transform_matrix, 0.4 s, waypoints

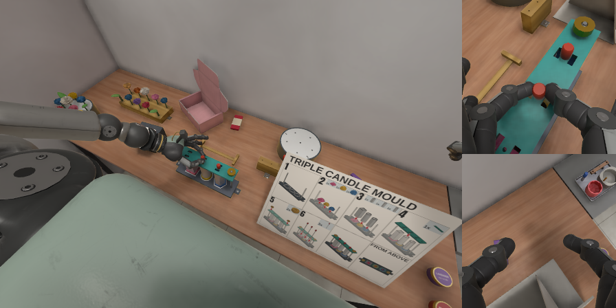R 601 -377 1133, 48 -33 -81, -49 -87 6, 52, tips 0 -36 145, 23 103 129, 0 34 146, -23 103 129. L 395 315 942, 43 -64 -63, -85 -52 -5, 8, tips 0 14 144, 23 -78 145, 0 -12 146, -23 -77 145. Base. Head 29 56. Camera 115 35 1532, 49 27 -83, 48 -88 0
right matrix: 0.721 -0.495 0.484 0.601 -0.371 -0.867 -0.333 -0.377 0.585 0.060 -0.809 1.133; gripper: 0.052; thumb: 0.000 -0.036 0.145; index: 0.023 0.103 0.129; middle: 0.000 0.034 0.146; ring: -0.023 0.103 0.129
left matrix: 0.293 -0.854 0.429 0.395 -0.563 -0.517 -0.645 0.315 0.773 -0.053 -0.633 0.942; gripper: 0.008; thumb: 0.000 0.014 0.144; index: 0.023 -0.078 0.145; middle: 0.000 -0.012 0.146; ring: -0.023 -0.077 0.145
base: 0.000 0.000 0.000
head: 0.501 0.980

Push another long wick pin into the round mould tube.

right matrix: 0.721 -0.495 0.485 0.601 -0.372 -0.867 -0.332 -0.377 0.585 0.060 -0.809 1.133; gripper: 0.053; index: 0.023 0.102 0.129; ring: -0.023 0.102 0.129
left matrix: 0.297 -0.855 0.426 0.394 -0.569 -0.517 -0.640 0.315 0.767 -0.052 -0.640 0.929; gripper: 0.000; thumb: 0.000 -0.014 0.127; middle: 0.000 0.030 0.116; ring: -0.023 -0.078 0.145
head: 0.500 0.980
